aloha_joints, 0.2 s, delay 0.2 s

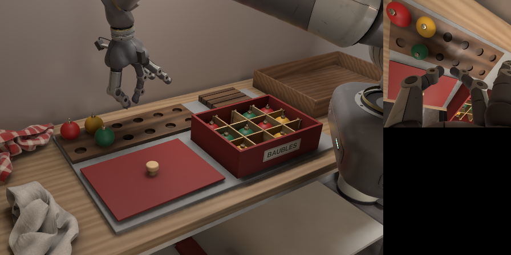R joints -12 67 -59 80 33 76 42, 650 -257 141, -4 -7 -100, -44 -90 9, 12, tips 0 -19 176, 30 123 159, 0 17 178, -30 125 157. Torso joints 816. Base. Camera 308 712 628, 15 -86 -49, -98 -19 3
[-0.217, 1.167, -1.032, 1.402, 0.577, 1.329, 0.728, 0.08, 0.000, -0.019, 0.176, 0.030, 0.123, 0.159, 0.000, 0.017, 0.178, -0.030, 0.125, 0.157, 0.816, 0.000, 0.000, 0.000]

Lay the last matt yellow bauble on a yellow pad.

[-0.087, 1.315, -1.015, 0.962, 0.499, 1.514, 0.904, 0.08, 0.000, -0.019, 0.176, 0.030, 0.126, 0.156, 0.000, 0.017, 0.178, -0.030, 0.125, 0.157, 0.816, 0.000, 0.000, 0.000]
